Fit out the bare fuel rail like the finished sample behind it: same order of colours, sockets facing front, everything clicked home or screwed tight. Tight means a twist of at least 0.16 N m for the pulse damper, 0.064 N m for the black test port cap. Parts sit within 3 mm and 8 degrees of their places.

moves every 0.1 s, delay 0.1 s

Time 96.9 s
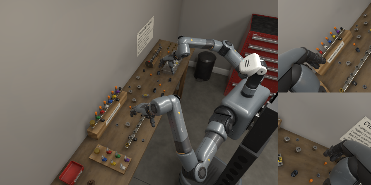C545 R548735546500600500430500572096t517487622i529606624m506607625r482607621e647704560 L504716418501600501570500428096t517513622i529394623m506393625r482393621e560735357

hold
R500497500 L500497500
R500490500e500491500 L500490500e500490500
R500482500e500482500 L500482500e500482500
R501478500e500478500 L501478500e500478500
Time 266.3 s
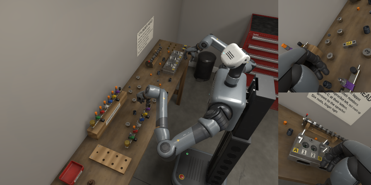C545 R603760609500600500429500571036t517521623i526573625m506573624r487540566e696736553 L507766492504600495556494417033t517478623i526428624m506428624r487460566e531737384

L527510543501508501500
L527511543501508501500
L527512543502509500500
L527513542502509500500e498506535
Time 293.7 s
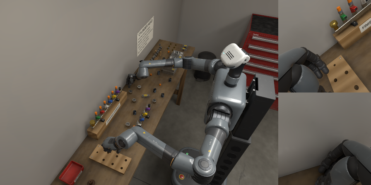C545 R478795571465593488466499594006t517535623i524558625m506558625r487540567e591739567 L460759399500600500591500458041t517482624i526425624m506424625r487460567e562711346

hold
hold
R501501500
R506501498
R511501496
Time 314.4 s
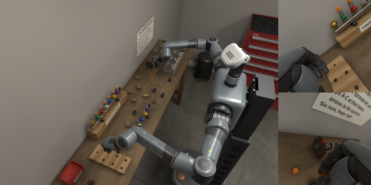C545 R536776600500600501465499594005t517535624i524555624m506557625r487542557e633713587 L460759399500600500591500458041t517482624i526425624m506424625r487460567e562711346

R487494449500488500500
R487494448499488499500
R487494448499488499500
R487494448500488500500
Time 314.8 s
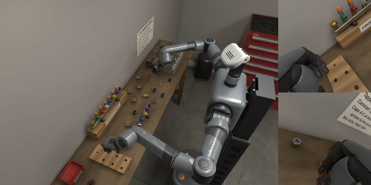C545 R530773578500600500449500586005t517535624i524555624m506557625r487542557e626716587 L460759399500600500591500458041t517482624i526425624m506424625r487460567e562711346

R487494447500488500500
R487494447500488500500
R487494448500488500500
R487494449499488500500
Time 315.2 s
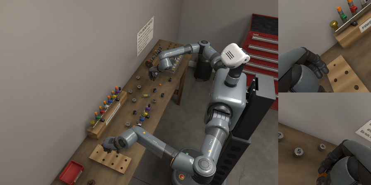C545 R524771555500600501434499575005t517535624i524555624m506557625r487542557e614719584 L460759399500600500591500458041t517482624i526425624m506424625r487460567e562711346

R487494448499488500500
R488494448500488500500
R487494448500488500500e468509483
R487494448500488500500e467510479
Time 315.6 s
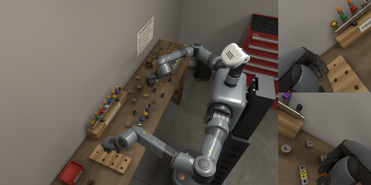C545 R517768533500600500422500562005t517535624i524555624m506557625r487542557e600722578 L460759399500600500591500458041t517482624i526425624m506424625r487460567e562711346

R487494448500488501500
R488494448500488501500
R488494448500488500500t500514495m500491495r500501499
R487495448500488500500
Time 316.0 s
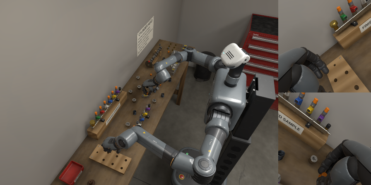C545 R512766513500600500413499549005t517535624i524555624m506557625r487542557e589724571 L460759399500600500591500458041t517482624i526425624m506424625r487460567e562711346

R487496448499488500500
R488498448500488500500e474503467
R488500448500488501500
R488502449500489501500
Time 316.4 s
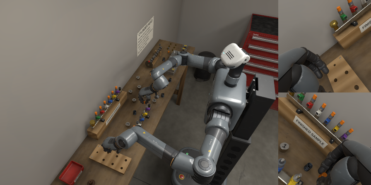C545 R505764490500600501405500532005t517534623i524555624m506556624r486543556e576724558 L460759399500600500591500458041t517482624i526425624m506424625r487460567e562711346

R489506459500491501500
R492509469499493501500
R496507485
R499502496
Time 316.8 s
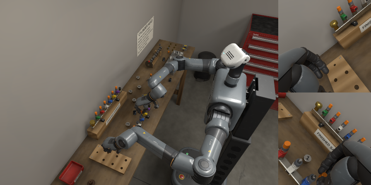C545 R500767471500600501402500518005t517534623i524555624m506556624r486543556e568724544 L460759398500600500591500458041t517482624i526425624m506424625r487460567e562711346

hold
R501499501500500500500
R501500500
R500504500
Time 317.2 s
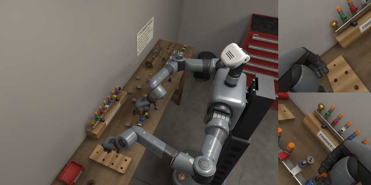C545 R500767471499600500402499518005t517534623i524555624m506556624r486543556e568724544 L460759399500600500591500458041t517482624i526425624m506424625r487460567e562711346

R499508501
R499510501
R500510500
R500509500e502508500
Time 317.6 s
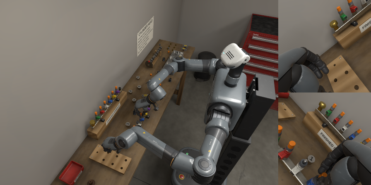C545 R500771471500600500402500518005t517534623i524555624m506556624r486543556e569726544 L460759399500600500591500458041t517482624i526425624m506424625r487460567e562711346

R500507500
hold
hold
hold
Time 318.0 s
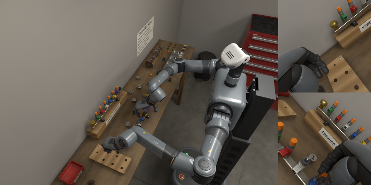C545 R500773471499600500402499518005t517534623i524555624m506556624r486543556e569727544 L460759399500600500591500458041t517482624i526425624m506424625r487460567e562711346

Rt500511497i500495498m500494497
Rt500504499i500498499m500498499
R500500500t500499500i500501500m500501500
Rt500499500i500501500m500501500
R500499500t500499500i500502500m500502500
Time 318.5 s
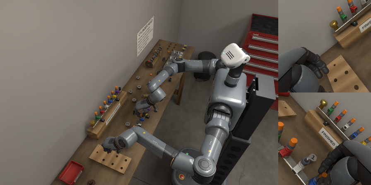C545 R500772471499600500402499518008t516532624i524556624m506557624r486543556e569727544 L460759399500600500591500458041t517482624i526425624m506424625r487460567e562711346

R500498500t500498500i500502500m500502500
R500496500t500495500i501508500m500507500r500499502
R499493501499501499500t500490500i501513500m500513500r500499505
R494490503499500497500t500488499i501515500m500514500r500500506
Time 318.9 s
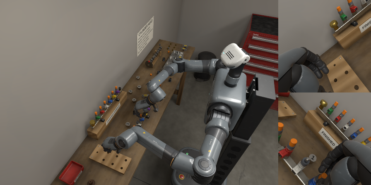C545 R500772471500600500402499518014t516530624i525559624m506561624r486542556e569727544 L460759399500600500591500458041t517482624i526425624m506424625r487460567e562711346

R487489505499500494500t500492499r500499505
R481493507499500493500t500496500r500499505
R479499507499500494500r500499504
R486506505499500496500r500499503
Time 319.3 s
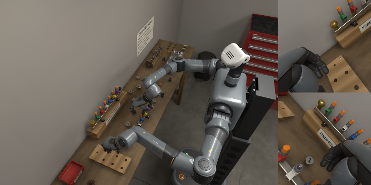C545 R495768473507600499402507518039t516519623i526574624m506574624r487541564e567724542 L460759399500600500591500458041t517482624i526425624m506424625r487460567e562711346

R495510502500500499500
R500512500
R501515501t501501500
R501519501t501502500
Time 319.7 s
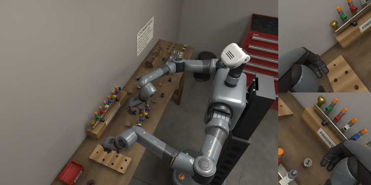C545 R491770474511599498402511518040t516518623i526574624m506575624r487540566e566724540 L461759399500600500591500458041t517482624i526425624m506424625r487460567e562711346

R500521501
R500521501t502501501
hold
R500521502
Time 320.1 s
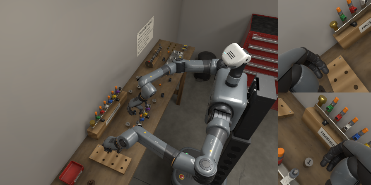C545 R492770473512599497402512518039t515519623i526574624m506575624r487540566e566725539 L461759399500600500591500458041t517482624i526425624m506424625r487460567e562711346

hold
R500518502t502502501i500498500m500498500
R500504502t502500501i500500501m500499500e502503503
R501487505t502505500i500498500m500497499r500500499e501495506
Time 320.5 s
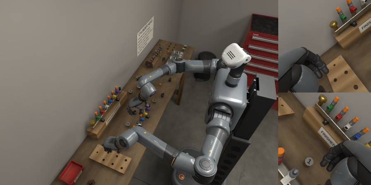C545 R492770474513599497402513518038t516519623i526573624m506574624r487540566e566725539 L461759399500600500591500458041t517482624i526425624m506424625r487460567e562711346

R503476517501502503500t501511499i500495500m500495499r500500497e505492517
R509474531501503503500t501514498i499493499m500493499
R513487543501504502500t499498501i500500501m500500501r500500502
R514501549500505501500t499493501i500502500m500503501r500500503
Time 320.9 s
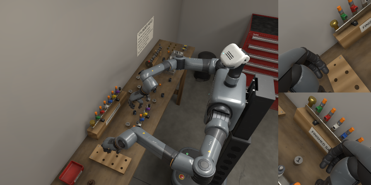C545 R494762483509600498403510521021t518530622i525568624m506568623r487540564e569722546 L460759398500600500591500458041t517482624i526425624m506424625r487460567e562711346

R512509552500505501500i500503500e526507538
R511510551500504501500e528507535
R512509550500505500500e529505532
R514508550501505500500e530503529
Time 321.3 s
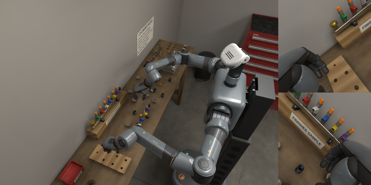C545 R500765505507600498404508528033t517522623i526572624m506572624r487540567e580724562 L460759399500600500591500458041t517482624i526425624m506424625r487460567e562711346

R514508551501505501500
R513508551500505501500
R512510551500505500500
R512509551500505501500
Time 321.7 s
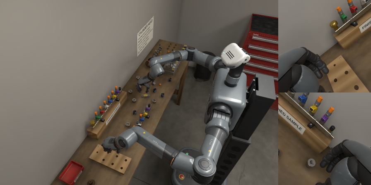C545 R506769527506600498407506535033t517522623i526572624m506572624r487540567e594725574 L460759399500600500591500458041t517482624i526425624m506424625r487460567e562711346

R513508550501505501500
R513509550501505501500
R513509551500505501500
R513509551500505501500e532497511
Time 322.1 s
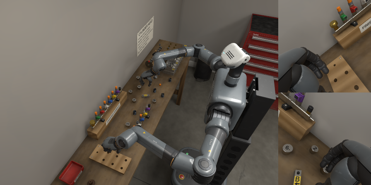C545 R513773552504600498410504543033t517522623i526572624m506572624r487540567e613722583 L460759399500600500591500458041t517482624i526425624m506424625r487460567e562711346

R512509550500505501500
R512509551501505501500
R513508551501505501500
R513508551500505501500
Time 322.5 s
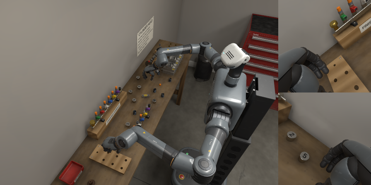C545 R518776571503600499413503549033t517522623i526572624m506572624r487540567e622721586 L460759399500600500591500458041t517482624i526425624m506424625r487460567e562711346

R513508551500505501500
R513510551501505501500
R512513549501505501500
R511517545500504501500
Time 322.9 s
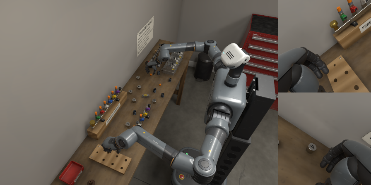C545 R525781595501600500417501556033t517522623i526572624m506572624r487540567e633718587 L460759399500600500591500458041t517482624i526425624m506424625r487460567e562711346

R508523532500503501500
R505526517501502501500
R502518506
hold
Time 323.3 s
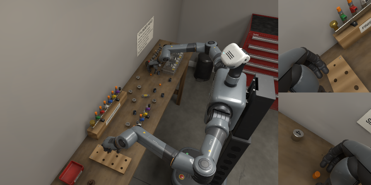C545 R528790605500600500419500558033t517522623i526572624m506572624r487540567e634720587 L460759399500600500591500458041t517482624i526425624m506424625r487460567e562711346

R500500499
hold
R499500499
R494501499
